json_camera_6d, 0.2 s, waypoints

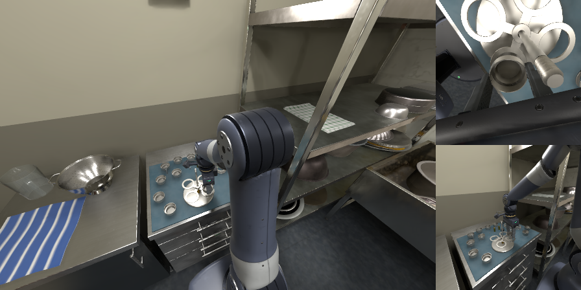R -47 194 684, 0 80 60, -21 -59 78, 51. Base. Camera 671, 0 -79 -61
{"arm": {"position": [-0.047, 0.194, 0.684], "rotation": [-0.977, 0.130, -0.170, -0.214, -0.586, 0.781], "gripper": 0.051}, "base": [0.000, 0.000, 0.000]}

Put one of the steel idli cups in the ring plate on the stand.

{"arm": {"position": [-0.048, 0.200, 0.689], "rotation": [-0.977, 0.130, -0.170, -0.214, -0.586, 0.781], "gripper": 0.041}, "base": [0.000, 0.000, 0.000]}
